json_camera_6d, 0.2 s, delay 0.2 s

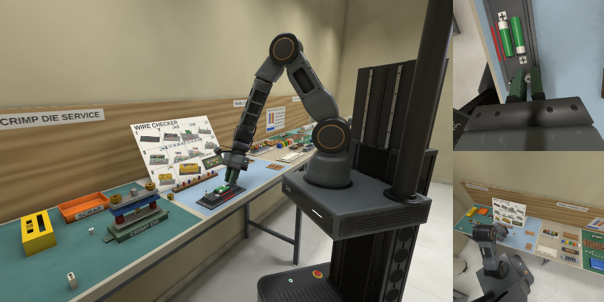R 17 116 827, -27 96 -8, -74 -15 65, 11. Base. Camera 366, -3 -97 -26
{"arm": {"position": [0.017, 0.116, 0.827], "rotation": [-0.614, -0.232, -0.754, -0.743, -0.151, 0.651], "gripper": 0.011}, "base": [0.000, 0.000, 0.000]}

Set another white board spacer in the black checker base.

{"arm": {"position": [0.017, 0.118, 0.828], "rotation": [-0.613, -0.231, -0.756, -0.743, -0.158, 0.650], "gripper": 0.022}, "base": [0.000, 0.000, 0.000]}
